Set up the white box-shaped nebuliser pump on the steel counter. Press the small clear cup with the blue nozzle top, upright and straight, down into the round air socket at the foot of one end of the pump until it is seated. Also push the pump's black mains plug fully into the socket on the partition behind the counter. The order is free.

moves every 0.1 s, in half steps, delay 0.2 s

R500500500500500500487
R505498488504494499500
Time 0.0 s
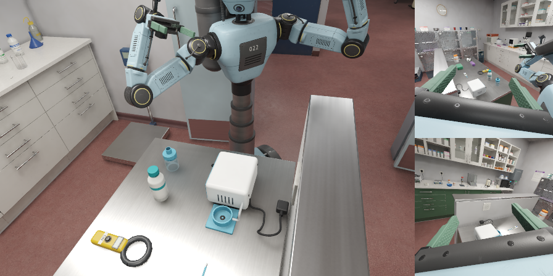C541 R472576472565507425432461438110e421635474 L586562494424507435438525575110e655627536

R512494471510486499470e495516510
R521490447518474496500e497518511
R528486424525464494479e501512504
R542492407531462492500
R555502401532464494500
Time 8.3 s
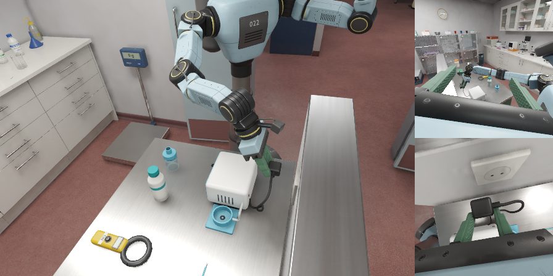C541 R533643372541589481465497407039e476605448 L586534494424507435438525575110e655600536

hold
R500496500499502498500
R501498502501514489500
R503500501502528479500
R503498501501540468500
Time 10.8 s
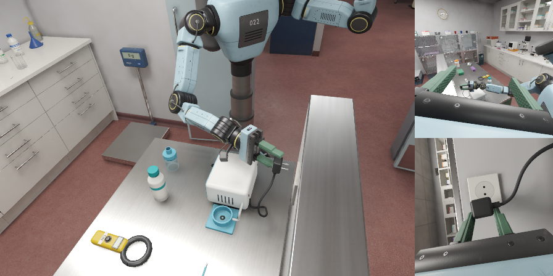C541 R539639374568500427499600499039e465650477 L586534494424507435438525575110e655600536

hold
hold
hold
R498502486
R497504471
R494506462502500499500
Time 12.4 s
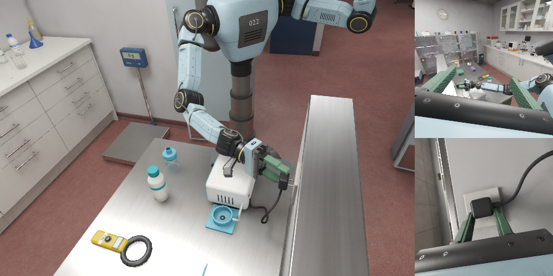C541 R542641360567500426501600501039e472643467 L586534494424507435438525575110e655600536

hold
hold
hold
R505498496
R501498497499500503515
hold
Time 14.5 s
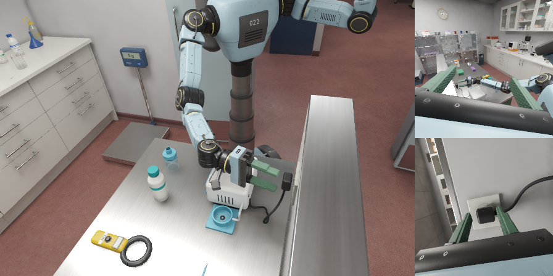C541 R534640358582500443500600500051e473637462 L586534494424507435438525575110e655600536

hold
hold
hold
hold
hold
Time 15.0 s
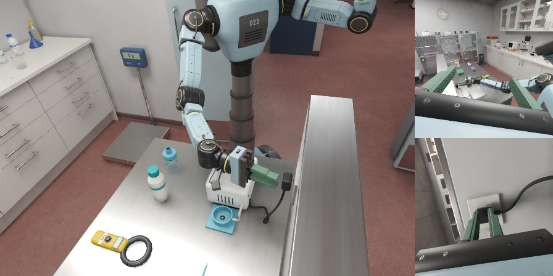C541 R534640358582500443500600500013e473637462 L586534494424507435438525575110e655600536

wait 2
R511500496
R523500493
R526498490
R526498488
R533498485
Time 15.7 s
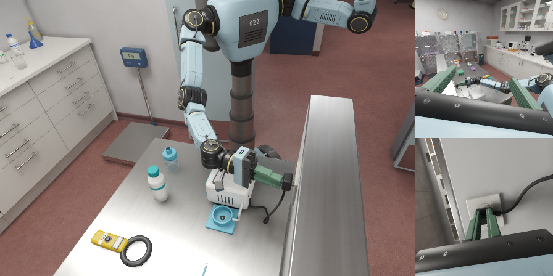C541 R536640357582500443500600500013e476636461 L586534494424507435438525575110e655600536

R543498482
R543498482
hold
R506506494501500502500
hold
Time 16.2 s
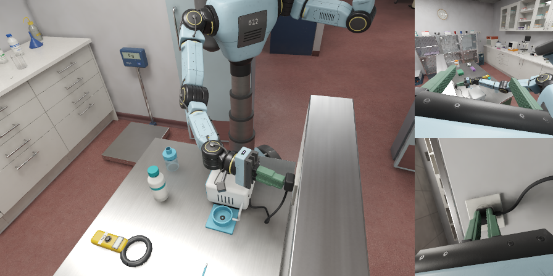C541 R537640357583500444500600500013e478634460 L586534495424507435438525575110e655600536

hold
R509504495
R509504495
hold
R506504498
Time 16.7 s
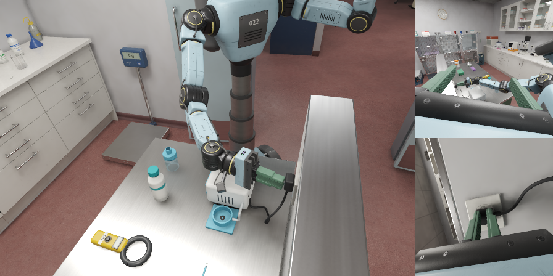C541 R537641356583500444500600500013e477634460 L586534494424507435438525575110e655600536

hold
R502502499502500499517
R485500507
R470490518501500502527
R470468539500492513500
R489444558501480523527
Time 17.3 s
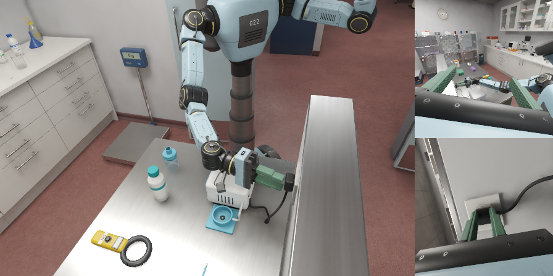C541 R535640357583500444500600501037e473636462 L587534494424507435438525575110e655600536

R515428569502470533500
R534426573504466541524
R531440578507468550500
R513462580509474556500
R489486577512482559500
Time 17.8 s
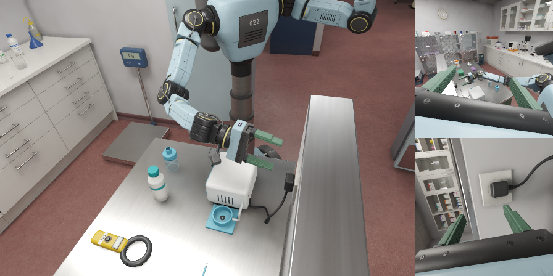C541 R538624374590525463473596500082e455624458 L587534494424507435438525575110e655600536

R470504572514492563500
R449520564512502563500
R430532558510508564500
R412540555507516563500
R400542550504522560500
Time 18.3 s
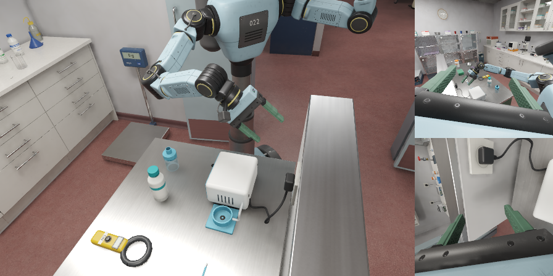C541 R531624394564573476426567506082e446609456 L587534494424507435438525575110e655600536

R389544548501526556500
R382544546496530554500
R380544546492534549500
R381542548489536543500
R383540549485536538500
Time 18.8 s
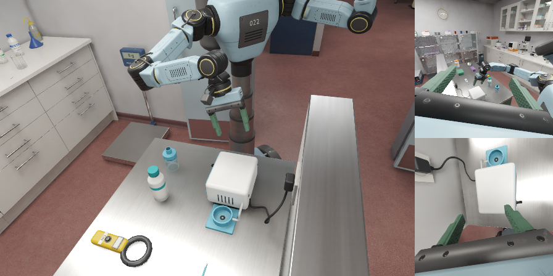C541 R503636407512594468406521527082e434603462 L586534494424507435438525575110e655600536

R386538551482536535500
R390538556480536529500
R395538560479536526500
R405536559478534522500
R423532554478528517500
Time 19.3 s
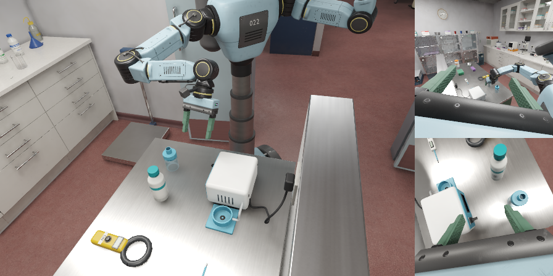C541 R472646421469585457418499557082e420601474 L586534494424507435438525575110e655600536

R444522541483522512500
R464514526490514507500
R483508512495506504500
hold
hold
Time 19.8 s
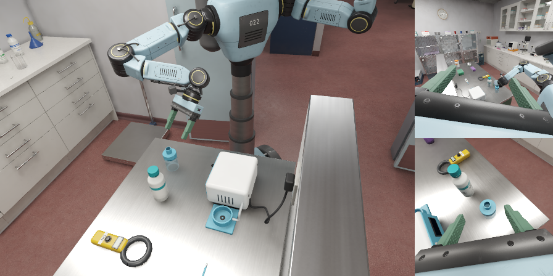C541 R456653432450572453431499573082e414599480 L586534494424507435438525575110e655600536

hold
hold
R494518494
R486536488
R482550483
R479556479
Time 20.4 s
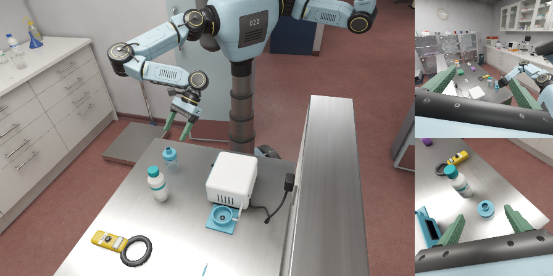C541 R454656431449572453431499573082e414599480 L586534494424507435438525575110e655600536

R477562480
R477560480
R482548483
R488536487
R494520494502498499500
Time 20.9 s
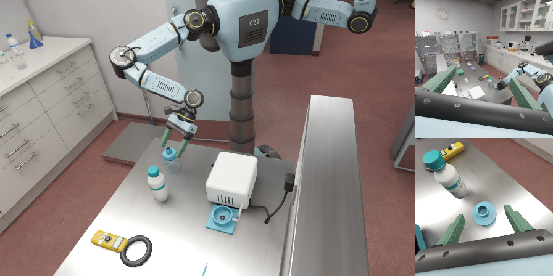C541 R448671425449572453432500573082e415603480 L586534494424507435438525575110e655600536

hold
hold
hold
R500498500500500500460
R500498500500500500460
R500500500500500500460
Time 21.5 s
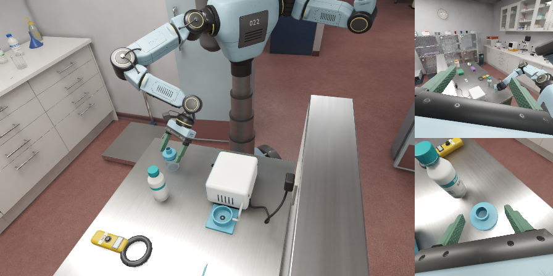C541 R448674425450572453431499572081e415603480 L586534494424507435438525575110e655600536

R500500500500500500460
R500500500500500500490
R500500500500500500490
R500488500500500500490
R500466500
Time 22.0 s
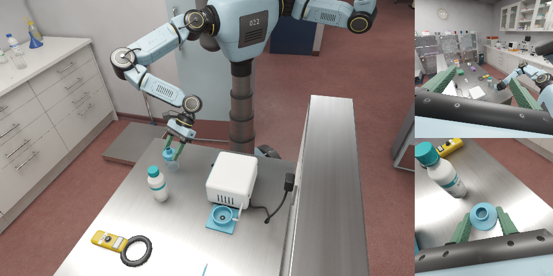C541 R448674425450572453431499572050e415603480 L586534494424507435438525575110e655600536

R500438500
R499412498
R508400491500498500500
R525400480500494500500
R548414466500488500500
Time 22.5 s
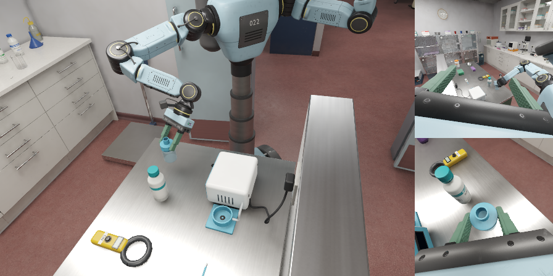C541 R449656424450572452430499572050e412596482 L586534494424507435438525575110e655600536

R571434452500480500500
R584452442500476500500
R591466438500474500500e555532443
R595480436500472500500e562526443
R598492438498470501500
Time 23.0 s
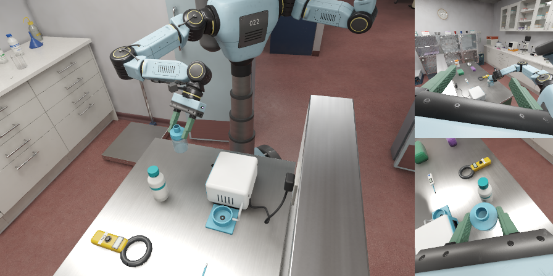C541 R467639412460573445419499558050e422602472 L586534494424507435438525575110e655600536

R595506441498472501500
R591518442498474501500
R577524451498478501500
R554522466498484501500
R532514482498490501500
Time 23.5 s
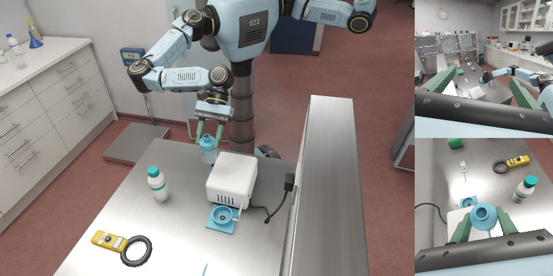C541 R491641396474573437407498537050e438609460 L586534494424507435438525575110e655600536

R513506494
hold
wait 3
R498500501
hold
hold
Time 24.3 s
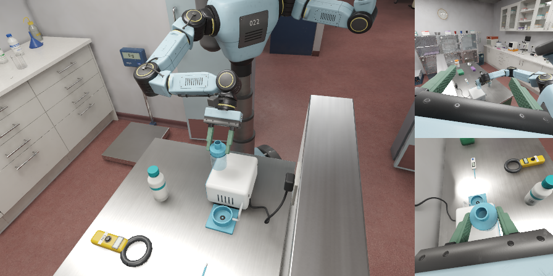C541 R496643393476573435406499533050e441610459 L586534494424507435438525575110e655600536

hold
R500500479
R499502456
R500502433
R501502418498498501500
